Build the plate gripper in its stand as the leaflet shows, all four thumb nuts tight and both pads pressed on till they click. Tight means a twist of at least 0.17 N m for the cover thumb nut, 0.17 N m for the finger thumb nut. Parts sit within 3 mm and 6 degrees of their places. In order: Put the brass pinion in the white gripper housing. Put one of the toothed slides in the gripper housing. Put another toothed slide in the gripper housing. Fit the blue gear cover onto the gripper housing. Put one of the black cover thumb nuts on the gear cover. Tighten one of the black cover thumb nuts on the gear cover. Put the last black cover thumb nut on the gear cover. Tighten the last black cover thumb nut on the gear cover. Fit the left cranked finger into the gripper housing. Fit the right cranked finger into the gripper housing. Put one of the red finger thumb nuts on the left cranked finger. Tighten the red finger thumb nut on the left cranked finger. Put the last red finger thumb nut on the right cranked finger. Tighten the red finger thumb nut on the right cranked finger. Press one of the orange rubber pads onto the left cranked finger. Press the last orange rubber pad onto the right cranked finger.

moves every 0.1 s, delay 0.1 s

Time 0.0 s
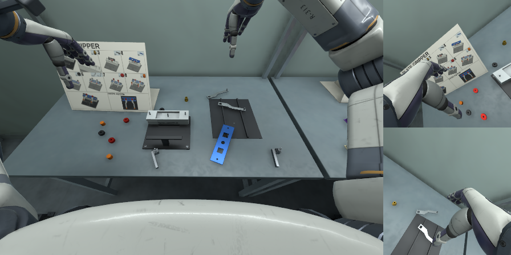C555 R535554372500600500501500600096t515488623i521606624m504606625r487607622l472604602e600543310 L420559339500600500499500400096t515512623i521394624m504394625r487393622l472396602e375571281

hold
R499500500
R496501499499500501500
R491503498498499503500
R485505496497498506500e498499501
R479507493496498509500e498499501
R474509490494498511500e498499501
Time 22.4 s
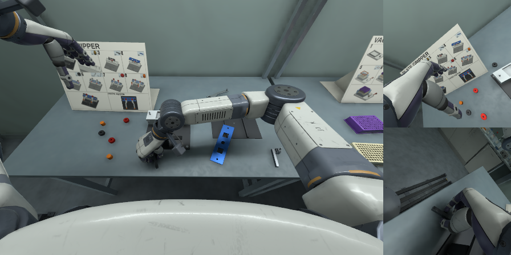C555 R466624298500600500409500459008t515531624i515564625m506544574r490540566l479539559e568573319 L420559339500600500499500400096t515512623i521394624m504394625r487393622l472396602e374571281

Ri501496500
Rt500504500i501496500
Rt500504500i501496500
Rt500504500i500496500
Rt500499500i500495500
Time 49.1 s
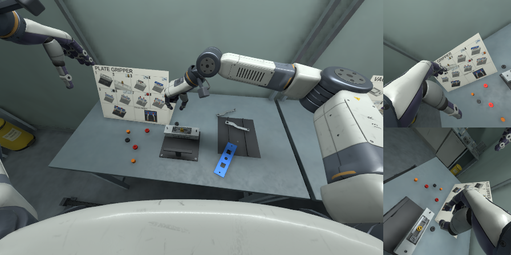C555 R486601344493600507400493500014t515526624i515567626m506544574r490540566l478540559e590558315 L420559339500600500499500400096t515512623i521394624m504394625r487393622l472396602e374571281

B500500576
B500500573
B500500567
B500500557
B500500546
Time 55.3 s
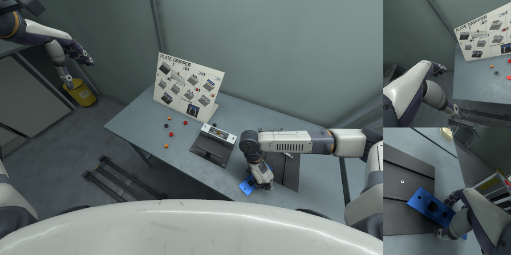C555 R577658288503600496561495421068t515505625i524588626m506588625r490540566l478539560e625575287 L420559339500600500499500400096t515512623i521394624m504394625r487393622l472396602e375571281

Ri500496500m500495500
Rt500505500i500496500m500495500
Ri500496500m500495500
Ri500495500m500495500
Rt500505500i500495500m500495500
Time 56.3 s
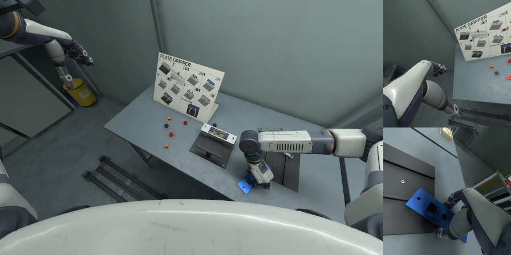C555 R577658288503600496561495421053t515508624i524574626m506579625r490540566l478539560e625575287 L420559339500600500499500400096t515512623i521394624m504394625r487393622l472396602e375571281

Rt501522498i499493499m500488498
Rt502523497i499491498m500491498r500500497l501500497
Rt502523497i499487498m500490498r500500497
R501499499m499489498l501500498
R501494499r500500497l500500498
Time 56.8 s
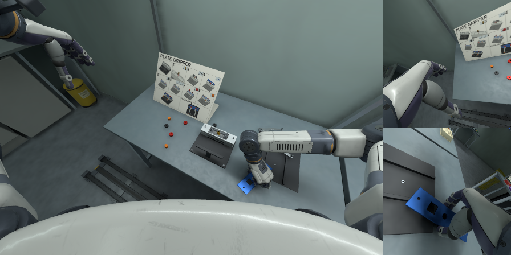C555 R577658288503600496561495421047t515511624i523573625m506573625r491540562l479539556e625575286 L420559339500600500499500400096t515512623i521394624m504394625r487393622l472396602e375571281

R501480500t501524496l500500498
R499465501r500500497l500500498
R494456507500504500500e503479502
R488456515500510500500m500490497r499501498l500501498
R480468528501517501500
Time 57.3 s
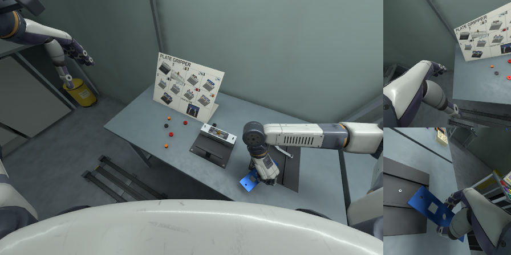C555 R576644290503600495558495419046t515512624i523573626m506573625r491540558l479539553e627570286 L420558339500600500499500400096t515512623i521394624m504394625r487393622l472396602e374571281

R473482538501523501500
R469491544501527501500r500501499l500501499
R468494545501528502500
R468494544502528502500
R468494544502528502500r500501499l500501499e481499519
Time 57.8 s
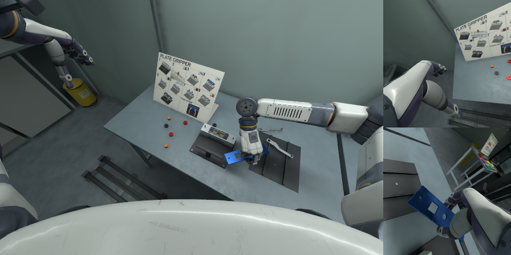C555 R561636309499600496519497402046t515512624i523573626m506573625r490541557l478541552e620567294 L420559339500600500499500400096t515512623i521394624m504394625r487393622l472396602e375571281

R468494544502527502500
R468495545502528502500
R468495544502528502500
R469496543502527502500
R474500535502522502500
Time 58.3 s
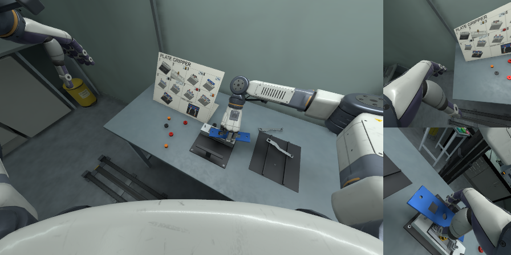C555 R545632332496600500471499404046t515512624i523573626m506573625r490542556l478542551e610568304 L420558339500600500499500400096t515512623i521394624m504394625r487393622l472396602e375571281

R481504526502517501500e487503508
R490504514e493500504
R497502505501504500500e499497501
Re501499500
hold
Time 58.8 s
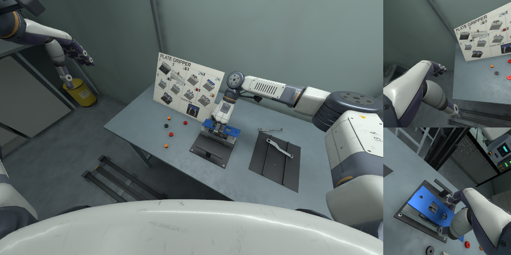C555 R538634341495600502452500412046t515512624i523573626m506573625r490542556l478542551e604569308 L420559339500600500499500400096t515512623i521394624m504394625r487393622l472396602e374571281

hold
R500501500501499500500
R499503499502498500500
R499505498502497500500
R499506497502497500500
R499506498503497500500
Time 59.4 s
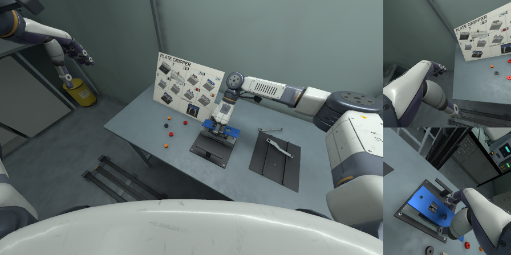C555 R538634341495600504454501411046t515512624i523573626m506573625r490542556l478542551e604569307 L420558339500600500499500400096t515512623i521394624m504394625r487393622l472396602e375571281

R500505498503497500500
R500505498502497500500
R500505498502497500500m500489496r500501500
R499506498502497500500
R499506498
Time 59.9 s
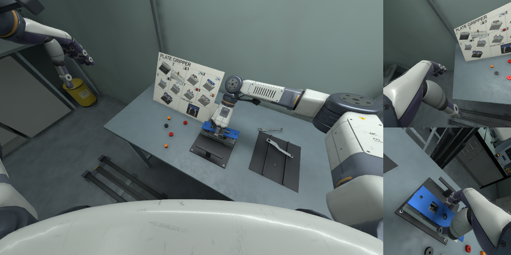C555 R537637340494600508459505409046t515512624i523573626m506573625r490542556l478542551e604571307 L420558339500600500499500400096t515512623i521394624m504394625r487393622l472396602e375571281

R499506499
R500506500
R500506500501500499500
R500506500
R500506500500500500500
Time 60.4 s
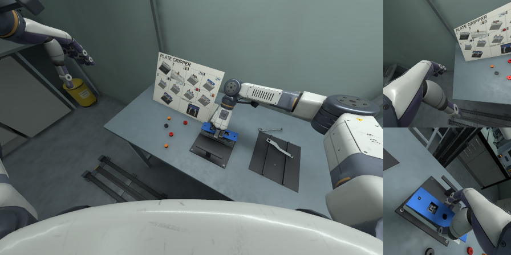C555 R537640340494599510460507408046t515512624i523572626m506573625r490543556l478542551e604572307 L420558339500600500499500400096t515512623i521394624m504394625r487393622l472396602e374571281

R500506499t501517497i500492499m500494500
R499506499
R499506498t501517496i500492498m500495500
R500500499t501519495i499490498m500495500
R500499499t501520494
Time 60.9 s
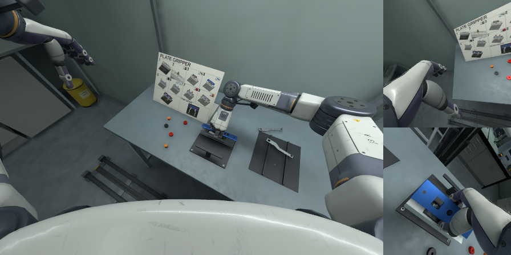C555 R537643340494599510460507409022t516524624i523563624m506559622r490543556l478542551e603573307 L420558339500600500499500400096t515512623i521394624m504394625r487393622l472396602e374571281

hold
hold
hold
hold
hold
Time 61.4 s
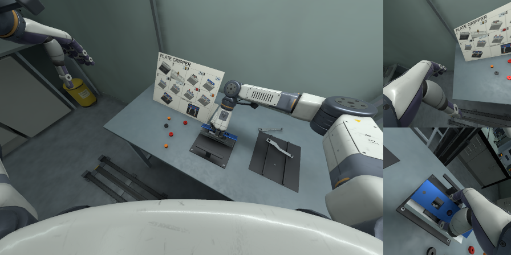C555 R537642340494599510460507409019t516525624i523562624m506555622r490543556l478542551e604573307 L420558339500600500499500400096t515512623i521394624m504394625r487393622l472396602e374571281

R499495498
R499490498
R499486498
R499486498
R499490498
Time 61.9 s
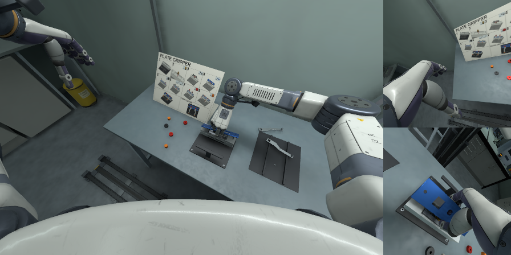C555 R537639340495599510460507409016t516526623i523559624m506555622r490543556l478542551e604572306 L420558339500600500499500400096t515512623i521394624m504394625r487393622l472396602e374571281

R500495499t502519495i499492499m500496499
hold
Ri499492499m499495499
Rm499489495
Rt502513496m499487494
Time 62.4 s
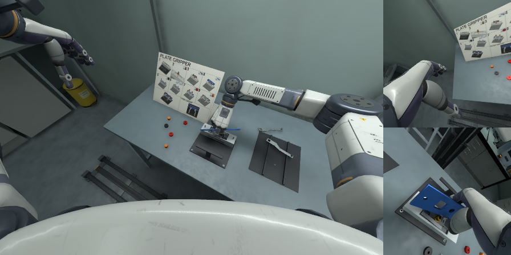C555 R537637340494599510460507408003t515536622i522552623m506557624r490543556l478542551e604571307 L420558339500600500499500400096t515512623i521394624m504394625r487393622l472396602e374571281

R501492499m499486494
R503479498t503515496i500497500
R511474494500502501500
R523482488501504502500e527489482
R533492484501506503500i500498499m499486492e534492474
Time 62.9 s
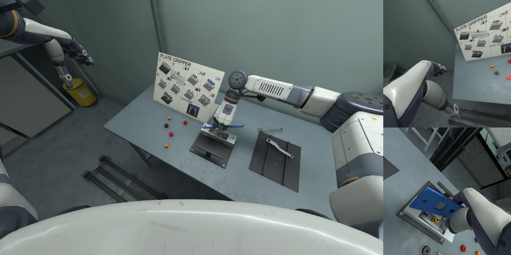C555 R542629337494599510458507410003t514536623i522551624m506556625r490543555l478542551e611567303 L420559339500600500499500400096t515512623i521394624m504394625r487393622l472396602e375571281

R537497482501506503500
R537498482500506503500
R536499482500506503500
R536499482500506503500
R536499482500505503500
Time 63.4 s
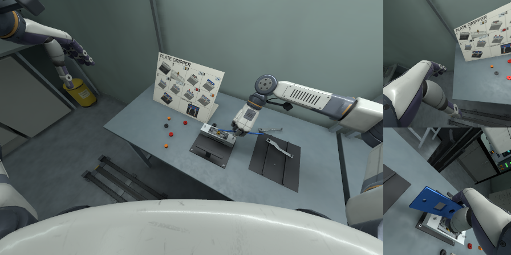C555 R558628329490599512449505414003t513535623i523551623m503556625r490543555l478542551e624566290 L420559339500600500499500400096t515512623i521394624m504394625r487393622l472396602e374571281

R536500482501505503500i500499500m502485492
R536501482501506503500
R536504482500506502500e519493464
R535509483500505502500e515492468
R533514484500504502500
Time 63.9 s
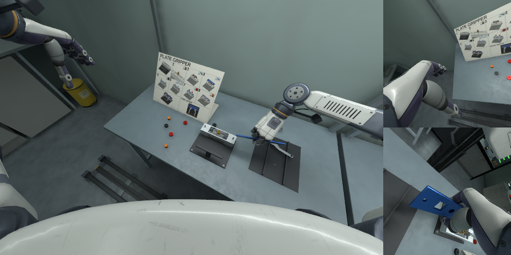C555 R576629320486598515441504420002t515536623i523551624m510555624r490543556l478542551e636564271 L420558339500600500499500400096t515512623i521394624m504394625r487393622l472396602e374571281

R532517484500504502500t503514494m495485491
R532519484500505502500
R532519484501505502500
R532519484501504502500
R532518484500504502500
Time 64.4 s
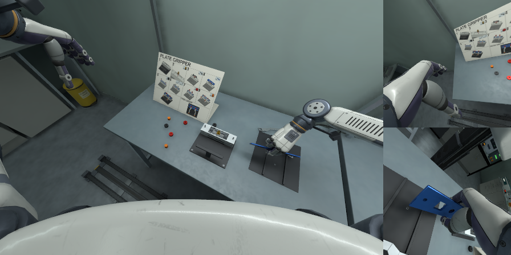C555 R593638312484597517434502425002t515536623i523551624m509555624r490543556l478542551e641562257 L420558339500600500499500400096t515512623i521394624m504394625r487393622l472396602e374571281

R531520485500504502500
R528523487501504502500t504514495m495484490
R521527490
R510529494
R503524498
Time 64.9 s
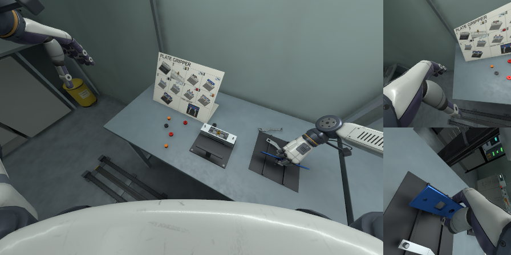C555 R606650306481596519430501429002t516536623i523551624m509555624r490543556l478542551e643562249 L420558339500600500499500400096t515512623i521394624m504394625r487393622l472396602e374571281

R500512501
Ri499500500
hold
hold
hold
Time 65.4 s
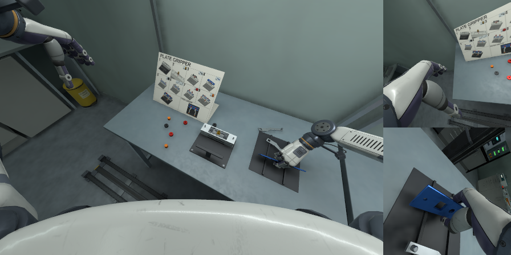C555 R606655306482596519430501428003t516536623i522552624m509555624r490543556l478542551e642564251 L420558339500600500499500400096t515512623i521394624m504394625r487393622l472396602e375571281

R500500500
R500502500
R500505499499501501500
R499506499
R500505499
R500504500t505514496i501499500
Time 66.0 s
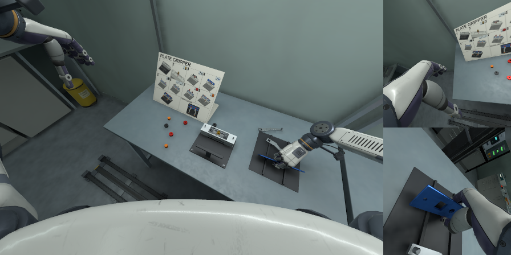C555 R606657306481596518430500429003t516536623i522552624m509555624r490543556l478542551e642565252 L420558339500600500499500400096t515512623i521394624m504394625r487393622l472396602e374571281

hold
R500500500
hold
hold
hold
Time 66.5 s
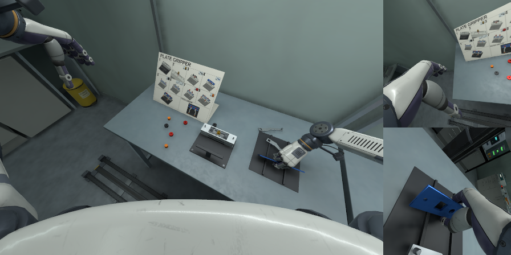C555 R606657306481596518430500429003t517535624i523552624m509553623r490543555l478542551e642565252 L420558339500600500499500400096t515512623i521394624m504394625r487393622l472396602e375571281

hold
R500500500
Rt504514495i500501500m496487492
Rt502506498i500501500m498494497
R499500499t500499500m500501500
R498499499t500497500i500502500m500503500
R498499498t500496500i500504500m501504500
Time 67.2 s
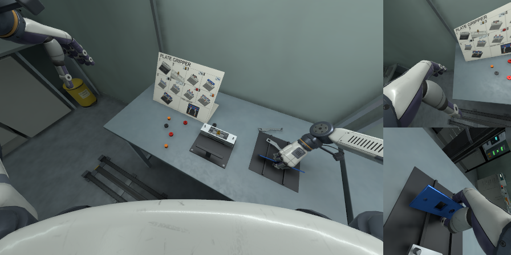C555 R606657305481596518430500429007t516533624i524553624m509555624r490543556l478542551e642564252 L420558339500600500499500400096t515512623i521394624m504394625r487393622l472396602e374571281

R498499498t500487500i502516500m502515500r500499502l500499501
R498499498t499473500i501529501m501528500r500498506l501498505
R498499498t499468500i501530502m499530502r500499504l500498504
R498499498t499479500i500530500m498524501r500497504l501498504
R498499498i498517499m496513501r500498504l500499504
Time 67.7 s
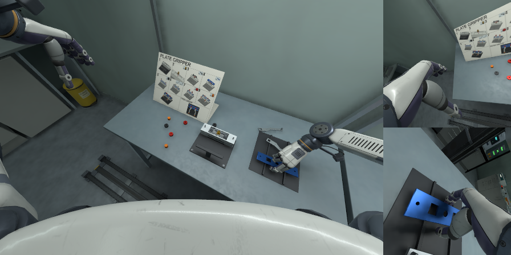C555 R605656304481596518430500429067t516503624i525584626m510586625r490541561l478540555e642564251 L420558339500600500499500400096t515512623i521394624m504394625r487393622l472396602e375571281

R498499498t500499500i499506499m497505500
R498499498i499499500l500500503
R498499498i500498500r500501501
R498500498r500501501
R498500498i500499500r500501501
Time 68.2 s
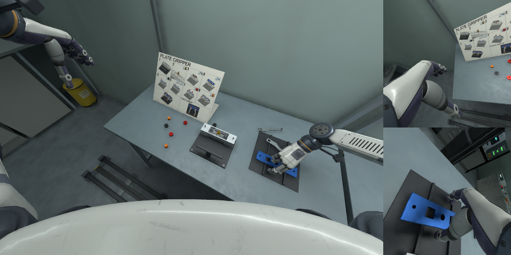C555 R604656303481596518430500429079t515500624i524594625m507594625r490540565l478539559e642564250 L420558339500600500499500400096t515512623i521394624m504394625r487393622l472396602e375571281

R498500498
R499500498
R499500498
R498500498
R498500498r500500501
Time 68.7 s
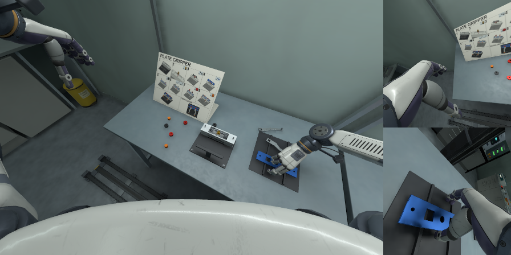C555 R603656302481596518430500429079t515499624i524594625m507594625r490540565l478539559e643564250 L420558339500600500499500400096t515512623i521394624m504394625r487393622l472396602e375571281

R498500498
R498500498
R497500498t499501500
R497500498
R498500498
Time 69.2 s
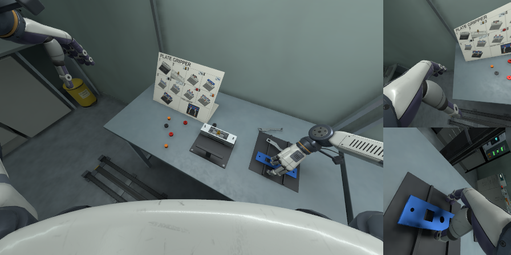C555 R602656301481596518430500429079t515499624i524594625m507594625r490540566l478539559e643563249 L420558339500600500499500400096t515512623i521394624m504394625r487393622l472396602e374571281

R499500498
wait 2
Rt501500500
hold
R500500501500499499500t501503500i500499500m500499500
R501500502497495496500t500508501i500496501m500497500r500500499
